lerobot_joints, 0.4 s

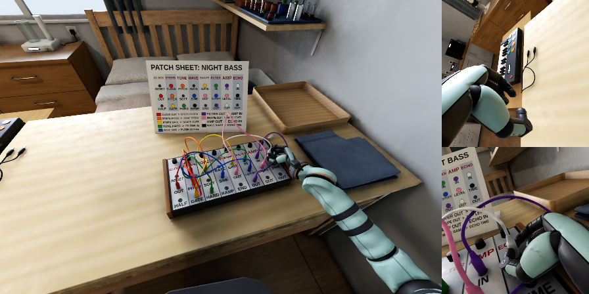R joints 9 41 -7 114 35 -37 95, 539 -256 852, 52 73 -45, 83 -55 6, 1, tips 18 30 90, 15 48 91, 5 38 53. L joints 133 109 -126 110 -141 90 -138, 454 532 1008, -12 12 -99, -71 -70 0, 12, tips 14 -22 91, 14 -57 91, 5 -37 62. Torso joints 200. Base. Head -9 37. Camera 169 -12 1320, 67 -12 -74, -15 -99 3
{"right_j1.pos": 8.7, "right_j2.pos": 40.7, "right_j3.pos": -7.1, "right_j4.pos": 113.8, "right_j5.pos": 35.4, "right_j6.pos": -36.7, "right_j7.pos": 95.0, "right_grip.pos": 1, "right_thumb_x.pos": 17.8, "right_thumb_y.pos": 29.7, "right_thumb_z.pos": 89.6, "right_index_x.pos": 15.4, "right_index_y.pos": 48.0, "right_index_z.pos": 91.4, "right_middle_x.pos": 5.3, "right_middle_y.pos": 37.9, "right_middle_z.pos": 52.7, "left_j1.pos": 132.7, "left_j2.pos": 108.9, "left_j3.pos": -126.0, "left_j4.pos": 109.6, "left_j5.pos": -140.9, "left_j6.pos": 89.9, "left_j7.pos": -137.6, "left_grip.pos": 15, "left_thumb_x.pos": 14.3, "left_thumb_y.pos": -21.8, "left_thumb_z.pos": 90.7, "left_index_x.pos": 14.3, "left_index_y.pos": -56.7, "left_index_z.pos": 91.2, "left_middle_x.pos": 5.3, "left_middle_y.pos": -36.9, "left_middle_z.pos": 62.4, "t1.pos": 200.5, "forward.pos": 0.0, "left.pos": 0.0, "turn_left.pos": 0.0, "pan.pos": -8.5, "tilt.pos": 37.2}

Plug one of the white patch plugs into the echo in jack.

{"right_j1.pos": 8.7, "right_j2.pos": 40.6, "right_j3.pos": -7.2, "right_j4.pos": 113.6, "right_j5.pos": 35.5, "right_j6.pos": -37.0, "right_j7.pos": 95.1, "right_grip.pos": 0, "right_thumb_x.pos": 18.2, "right_thumb_y.pos": 34.0, "right_thumb_z.pos": 87.4, "right_index_x.pos": 16.5, "right_index_y.pos": 43.4, "right_index_z.pos": 89.5, "right_middle_x.pos": 5.3, "right_middle_y.pos": 37.9, "right_middle_z.pos": 52.6, "left_j1.pos": 132.7, "left_j2.pos": 108.8, "left_j3.pos": -125.9, "left_j4.pos": 109.5, "left_j5.pos": -140.8, "left_j6.pos": 90.0, "left_j7.pos": -137.7, "left_grip.pos": 15, "left_thumb_x.pos": 14.5, "left_thumb_y.pos": -21.5, "left_thumb_z.pos": 90.1, "left_index_x.pos": 14.2, "left_index_y.pos": -56.5, "left_index_z.pos": 91.2, "left_middle_x.pos": 5.5, "left_middle_y.pos": -37.0, "left_middle_z.pos": 63.2, "t1.pos": 199.9, "forward.pos": 0.0, "left.pos": 0.0, "turn_left.pos": 0.0, "pan.pos": -8.4, "tilt.pos": 37.2}
